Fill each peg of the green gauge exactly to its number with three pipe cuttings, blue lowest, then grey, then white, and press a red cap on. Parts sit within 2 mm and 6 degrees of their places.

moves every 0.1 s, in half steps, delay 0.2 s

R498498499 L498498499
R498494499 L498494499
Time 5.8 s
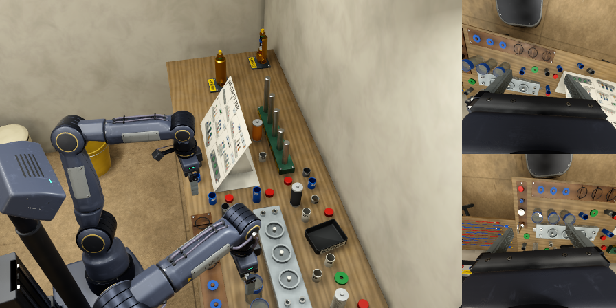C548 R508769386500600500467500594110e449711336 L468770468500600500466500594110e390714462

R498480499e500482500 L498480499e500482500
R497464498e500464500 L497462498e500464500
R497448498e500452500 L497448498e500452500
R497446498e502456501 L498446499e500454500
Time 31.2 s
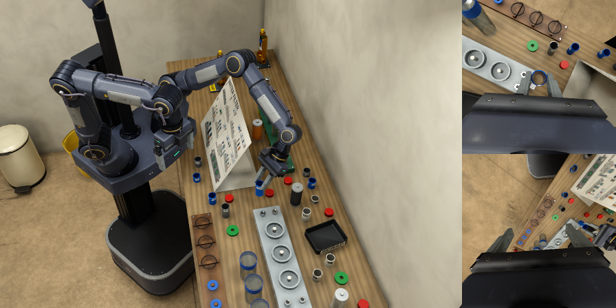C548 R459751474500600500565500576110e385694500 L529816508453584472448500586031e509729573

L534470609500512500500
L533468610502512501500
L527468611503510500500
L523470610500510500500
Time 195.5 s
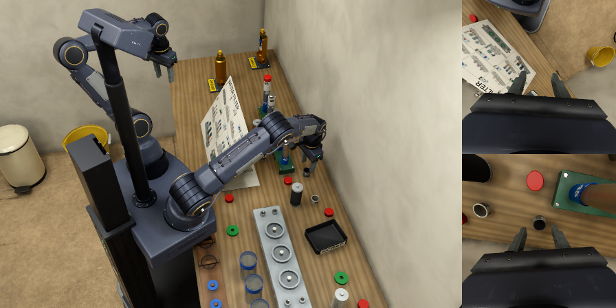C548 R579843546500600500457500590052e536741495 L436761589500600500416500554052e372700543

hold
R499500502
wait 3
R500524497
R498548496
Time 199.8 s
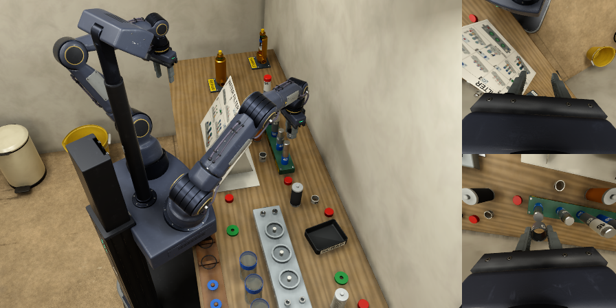C548 R560810559500600500456500590031e522722496 L436761589500600500416500554052e372700543

R488522493
R495524496
R498530496
R498538499e515518507
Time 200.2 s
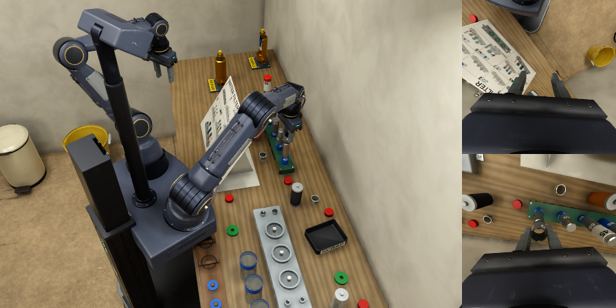C548 R557814557500600500457500590031e522722496 L436761589500600500416500554052e372700543

R498548499
R500552497
R501552498
R501552498
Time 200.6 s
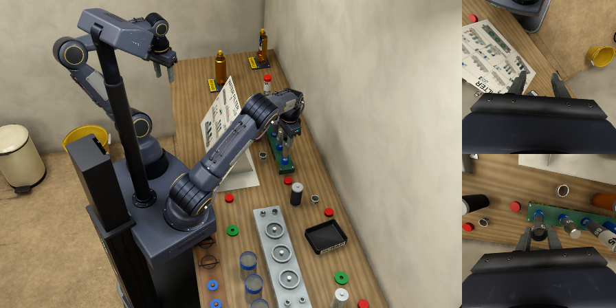C548 R556824557500600500457500590031e524726498 L436761589501600500416500554052e372700543

R501550498
R500538497
R500522497500500500521
R498510499
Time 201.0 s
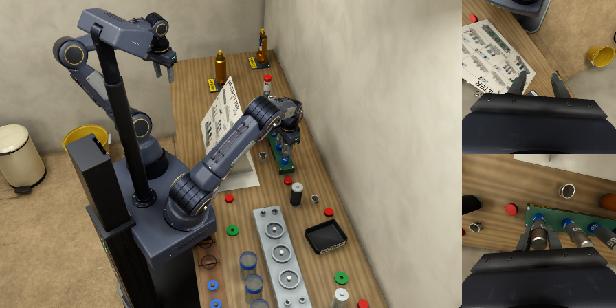C548 R557834557500600500457500590031e526730500 L436761589500600500416500554052e372700543

hold
hold
hold
hold
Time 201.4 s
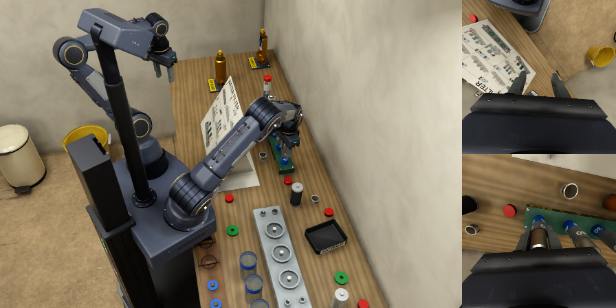C548 R557835557500600500457500590035e526731501 L436761589501600500416500554052e372700543

hold
hold
hold
R500470497
R500438497 L504500495502500501504
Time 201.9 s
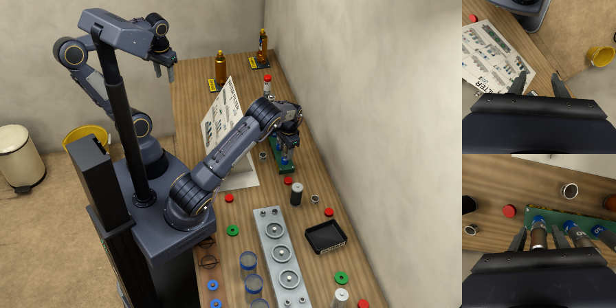C548 R556836557499600500457500590052e526731501 L436761589500600500416500554052e372700543

R498408499 L527506491503498500500
R498394496 L556514488503494500500
R495388483 L586520482502490497500
R487398464498502499500 L604524478502488497500
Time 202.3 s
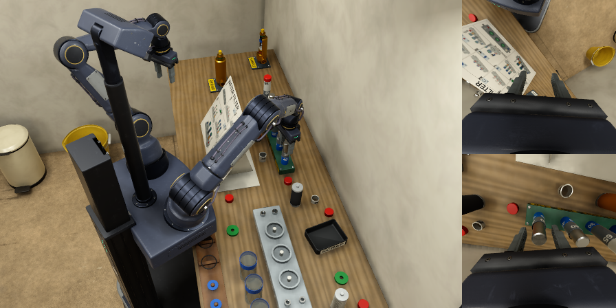C548 R556819557500600500457499590052e523723496 L442763588500600501415500553052e375699546

R477416436498504499500 L614526475505488497500
R469436414500504500500 L614526478505488497500
R466444401500506500500 L615526477505488497500
R464446400500506500500 L617526475505488497500
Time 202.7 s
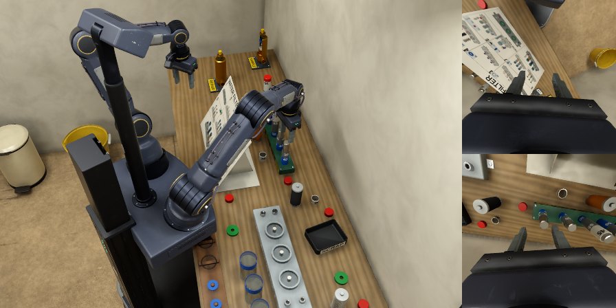C548 R553804548500600500459500591052e517711484 L461767584501600504411499547056e388696560

R465450403499506502500 L614526475505488497500
R463448399499506502500 L615526474505488497500
R464448397499506502500 L615526471505488497500
R464448400500506500500 L611526466505488497500
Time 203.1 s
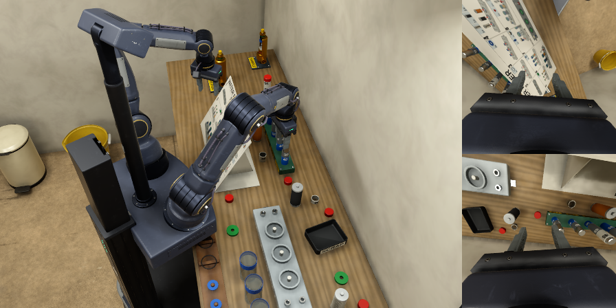C548 R546793529500600501462500593052e507701465 L484773579502600507408499539056e410698572

R464448400 L609528459505488497500
R464448400499506502500 L604528452505488497500
R464450400499506502500 L598526445505488497500
R465450403499506502500 L594526439505488497500e602534481
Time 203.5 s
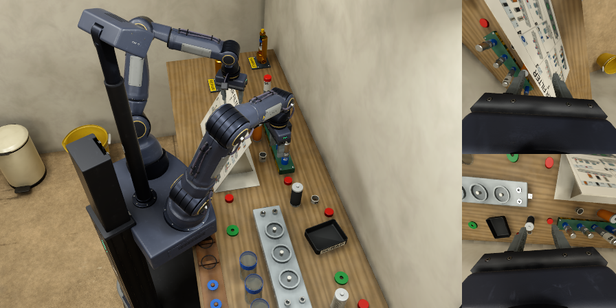C548 R539782509501600501465499594052e495696446 L507779572503599511405499531056e433703575

R465450403497506500500 L587528439505488497500
R463448402497506500500 L580536441505488497500
R463446402500506500500 L567558451504490498500
R465448403500506500500 L556584458504494498500
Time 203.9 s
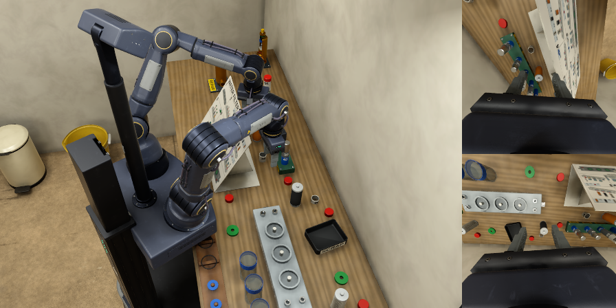C548 R532773489500600500470500595052e480697428 L526785560503599514403499522056e453709570

R470456415 L547598466502494497500
R473462430497504500500 L547602466501494498500
R484476459 L546600468501494498500e570562473
L547602466504494498500e569570471
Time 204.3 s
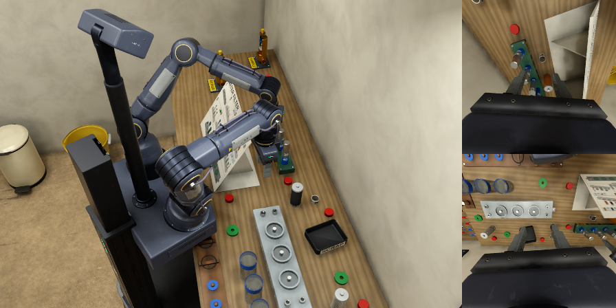C548 R525762469501600501473499596052e467702416 L539804550502599517401500516056e468719563

L547602466504494498500
L547600466501494498500
L546600465501494498500
L543598468504494498500
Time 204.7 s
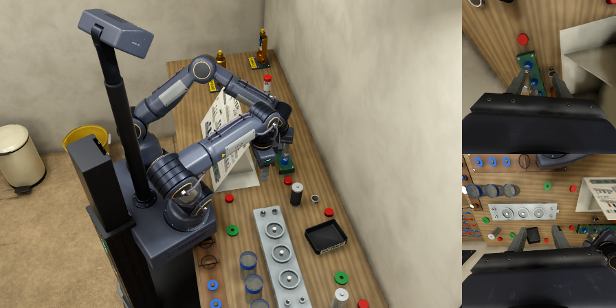C548 R525761467500600500474500597052e465703415 L548823544502598519401499512056e482735556

L539588470504496498500
L534572476501496498500
L521542486
hold
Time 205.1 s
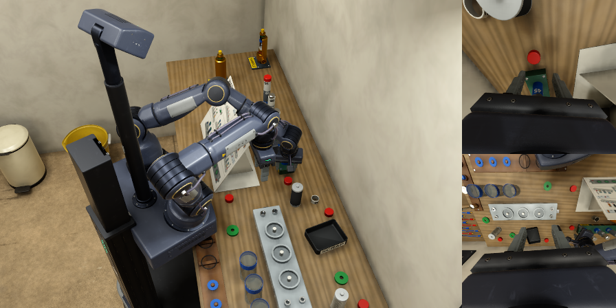C548 R525761467500600500474500597052e465703415 L557842537501598521400499508056e491752547

R494498501
hold
L497498500
hold
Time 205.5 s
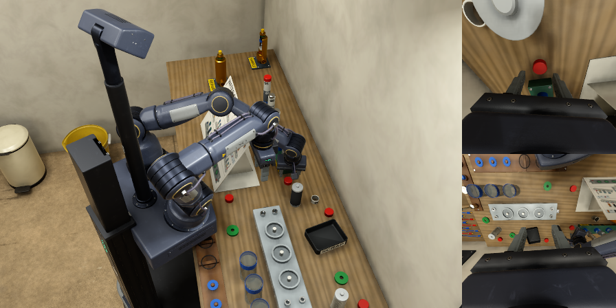C548 R524761467500600500474500597052e465703415 L559846536501598521400499508056e491754546

L496498502
R496498502
L498498503
hold
hold
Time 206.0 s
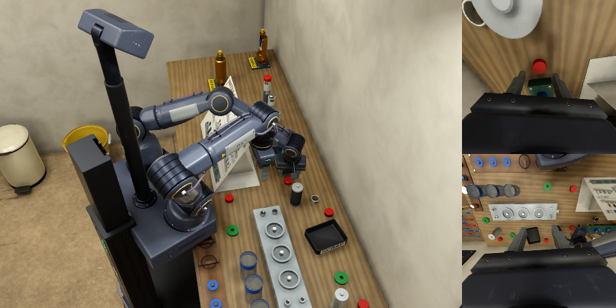C548 R524761467500600500474500597052e465703415 L559846536501598521400500508056e491754546

hold
L496518502501500498500
L496538502
L496546502
L499534502
L497520500
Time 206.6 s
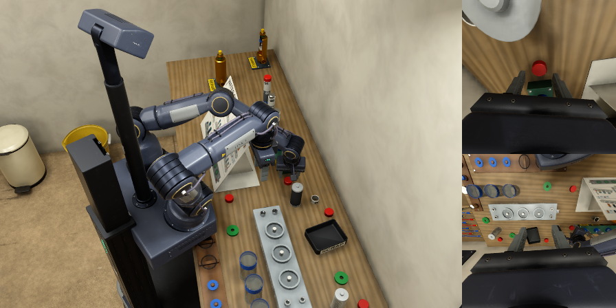C548 R524761467500600500474500597052e465703415 L559851537502598521400500508056e492757546

hold
hold
L497496500498498499460
L497496500498498499460
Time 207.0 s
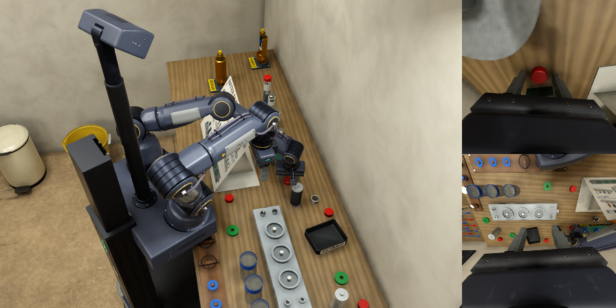C548 R524761467500600500474500597052e465703415 L559855537502598521400500508056e492759545

L497498500500500500460
hold
L499498502500500500460
L499498502500500500490
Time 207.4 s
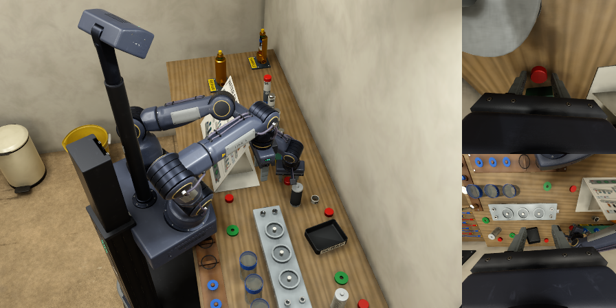C548 R524761467500600500474500597052e465703415 L559855537502598521400500507034e492759545

L497498500500500500490
L496498499501500498490
L497498500
hold
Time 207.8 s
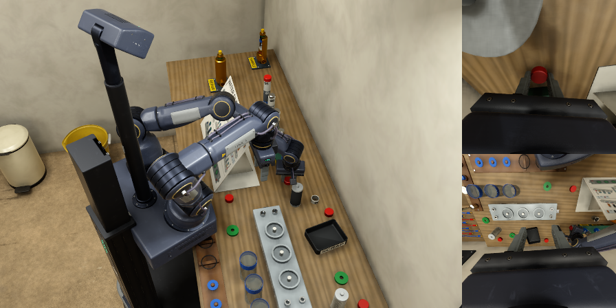C548 R524761467500600500474500597052e465703415 L559855537502598521400500507033e492759545

hold
hold
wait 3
R514514498500506503500 L497470500499500502500
R532530495499512504500 L497440500e490468513
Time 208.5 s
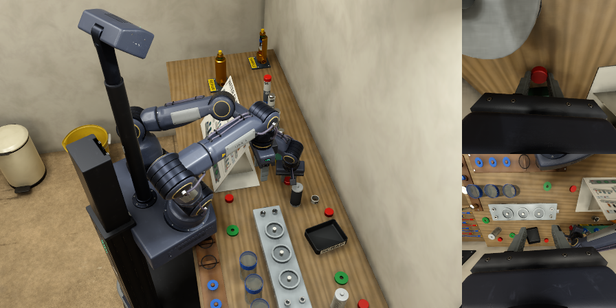C548 R524761467500600500474500597052e465703415 L559855537502598521400501507033e492759545

R553550494498520506500 L499408504500502500500
R567562492498524506500 L496396512
R576568491498526509500 L495388519500504500500
R579570491500528510500 L493390525499506502500
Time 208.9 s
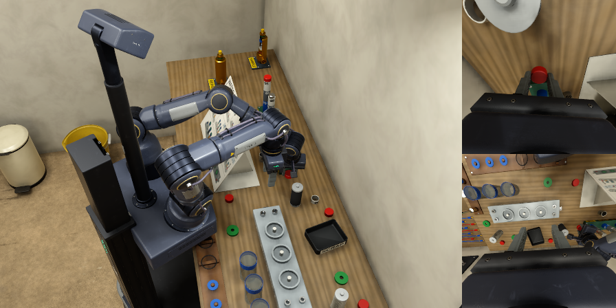C548 R535770466496600499486500599052e473699423 L559839538502598521400501508033e490749548

R577570493501528508500 L492394529499508502500
R579572494499528507500 L492398532500508500500
R579572494499528507500 L492418542502510501500
R577572500501530508500 L491446554502514501500e480478538
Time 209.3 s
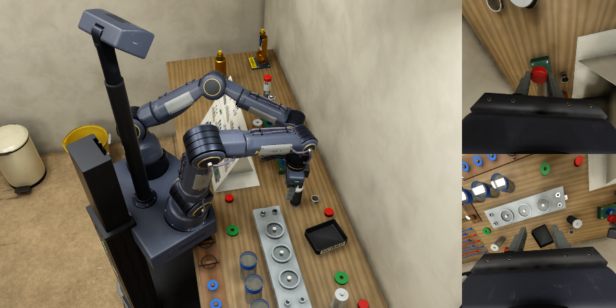C548 R551785464489599501505500600052e490697438 L558817543503598520401500513033e484737552

R573576512504530508500 L486468576500520500500
R567580525504532508500 L484476597500524500500
R557580540503532510500 L482478606500528500500
R549580554503532510500 L483478609500528500500
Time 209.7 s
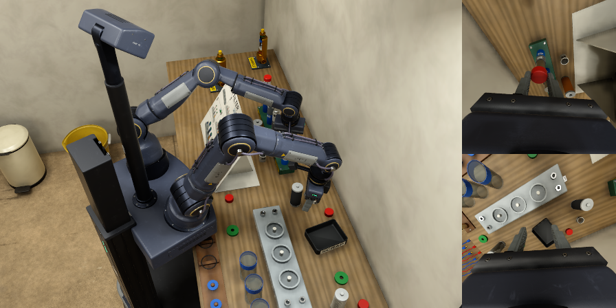C548 R568803467481598506529500596052e510702450 L556809561506598520404500528033e478732562

R536576567504530508500 L481478608500528500500
R527574578505530507500 L481480610500528500500
R520572585505530507500 L483480609500530500500
R517570588505528507500 L483480609500530500500
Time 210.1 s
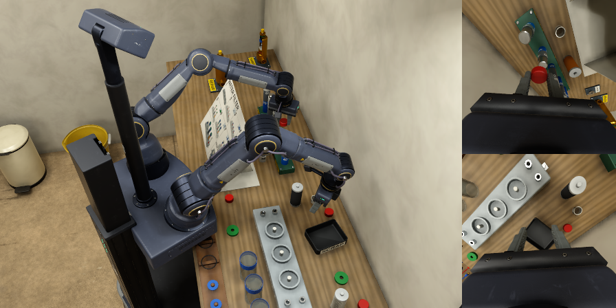C548 R576819481477596513549500587052e526713460 L553805583510598518412500547033e471729574

R517568585507526508500 L482480606500528500500e472516554
R516568586508528506500 L481480608500528500500
R515568584506528505500 L481482608500528500500
R515564581506526505500 L483484602500528500500
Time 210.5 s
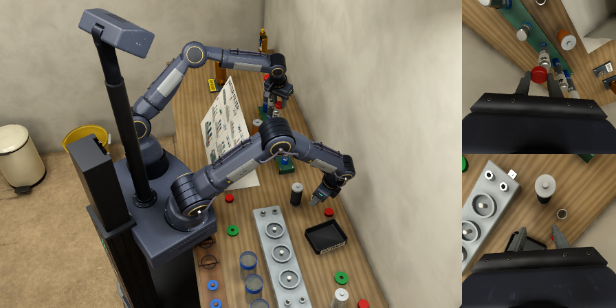C548 R580834498475594521565501576052e536725469 L550801605513598516423500564033e465731585

R514556570506522505500 L483488589500524500500
R511540550506518502500 L486492566500518500500
R506522528504510501500 L490494538501510498500
L496496512
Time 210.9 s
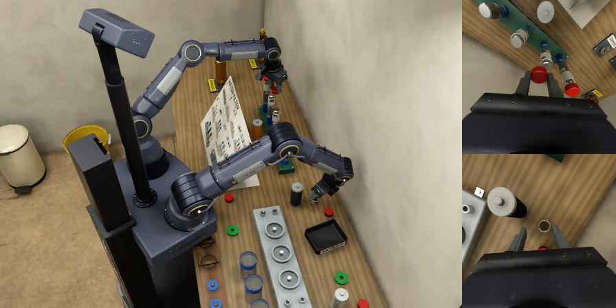C548 R583844510475593528575500566052e541736476 L547799621515598513434500575033e462736592

hold
hold
hold
R497498500
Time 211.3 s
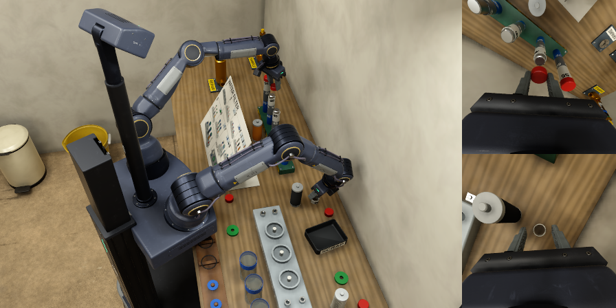C548 R583845511475593529576500565052e542737476 L547799622516598513435500576033e462736593

L494504495
L486514489
L483522489
L486522492500502500500
L492524494
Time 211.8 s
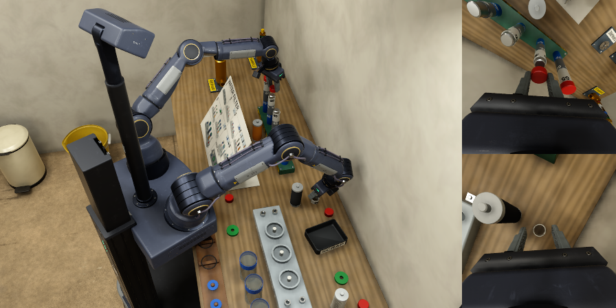C548 R583845512475593529576500565052e542737476 L545801621516598514435500576033e460734593

L495524496
L497526500
L497524500
L498524499
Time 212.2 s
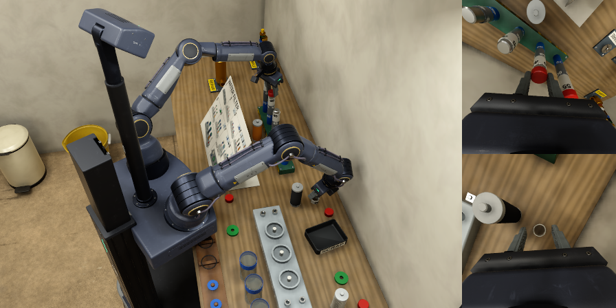C548 R583845512475593529576500565052e542737476 L545806620516598514435500576033e460735594

L498518499
L497522498
L497526498
hold
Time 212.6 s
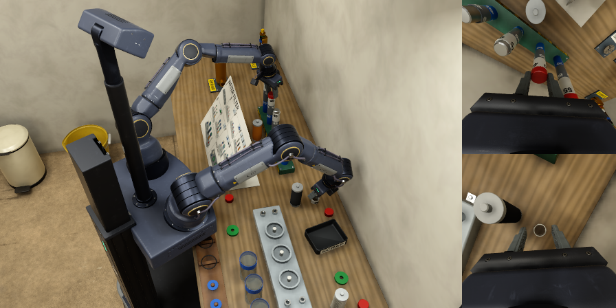C548 R583845511475593529576500565052e542737476 L545808620517598514435500576033e460736594

L498526499
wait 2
L498512499
L498500499
L498496499499500502500
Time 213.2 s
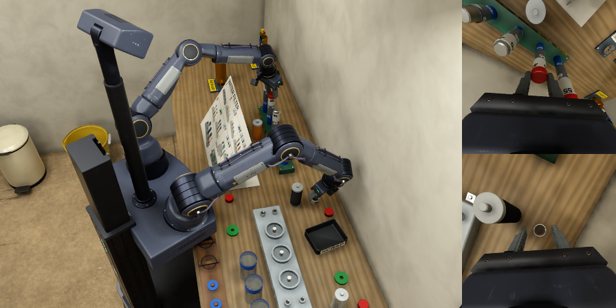C548 R583845511475593529576500565052e542738477 L545808620517598514435500576033e460736594

hold
hold
hold
hold
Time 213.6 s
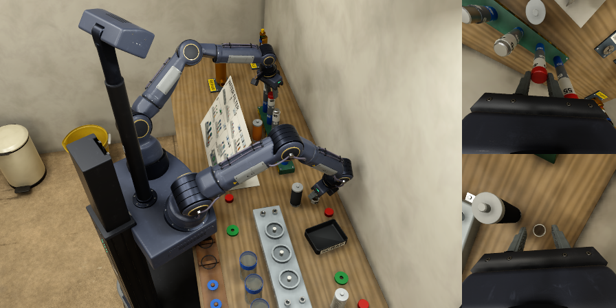C548 R583845512475593529576500565052e542737476 L545808620516598513435500576033e460736594

R498522499 L498496499500500500523
R500544500
R498550499
R498538499
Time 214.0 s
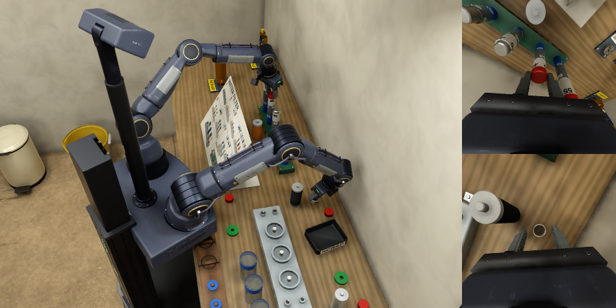C548 R583849512475593529576500565052e543740477 L545808620516598513435500576033e460736594

R498522499498502499500
hold
L496500499
R497498498500500500460
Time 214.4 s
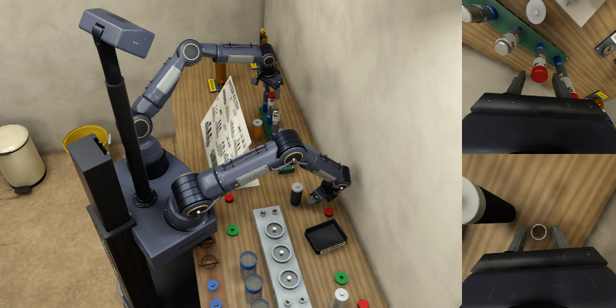C548 R583854512476593528576500565052e545744478 L545808620516598513435500576056e460736594

R498500499500500500460
R498500499500500500460
hold
R498498499500500500462
hold
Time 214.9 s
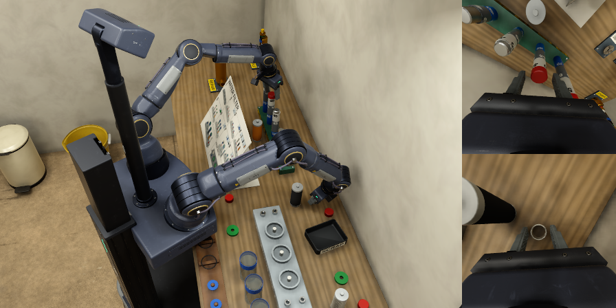C548 R583855512476593528576500565032e545744478 L545808620516598513435500576056e460736594

hold
R497498500
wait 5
R494464508500498500500 L494468498
R489430520 L485438496500498500500e487480497
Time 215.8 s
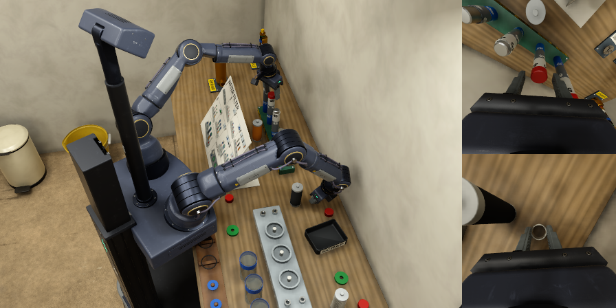C548 R583854512476593528576500565031e545744478 L545808620516598513435500576056e460736594

R479412542501494498500 L456420488499496502500
R469418562500492500500 L424430480498494503500
R465420579500490500500 L406436474496494505500
R463422585500490500500 L397444469495492503500
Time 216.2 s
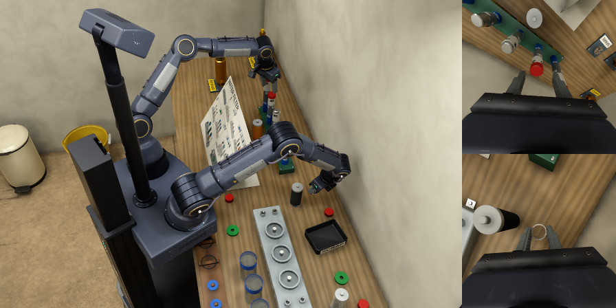C548 R580840519475593528574500567031e539734480 L537795618514598513433500575056e452727594

R461426584500490500500 L391452470495492503500
R461424584500490500500 L388454467496492505500
R463426583500490500500 L388460467495492506500
R464428584502488501500 L386464466495492506500e409456474
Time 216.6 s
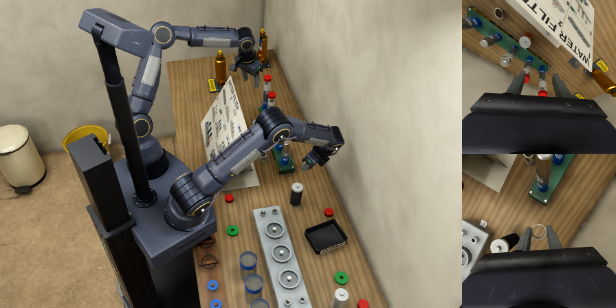C548 R572824537473593525569500572031e531727487 L516785612511599511430500571056e433713591

R462438587502488501500 L386466466493492505500
R461448591500488500500 L384466466493490505500
R458472594501488498500 L386466466493490505500
R456492600501488498500 L385466465495492506500
